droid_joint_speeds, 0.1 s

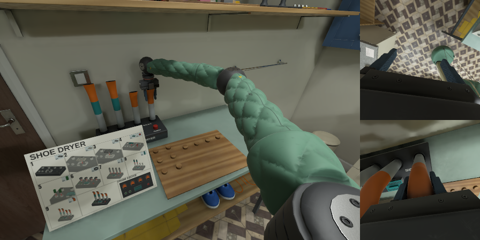R joints 93 42 -94 63 -87 90 -150, 986 -429 241, -1 -1 -100, -16 -99 1, 48. L joints 20 116 -8 103 117 -97 8, 527 693 539, 0 0 -100, 0 -100 0, 110. Torso joints 688. Base. Head -35 33. Camera 134 -49 667, 68 -49 -54, -58 -81 1

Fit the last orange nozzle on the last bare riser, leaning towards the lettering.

[-0.01, -0.02, 0.01, -0.05, 0.06, 0.06, -0.04, 0.45, -0.01, 0.00, 0.01, 0.00, 0.00, 0.00, 0.00, 0.00, 0.000, 0.000, 0.000, 0.00, 0.00, 0.00]
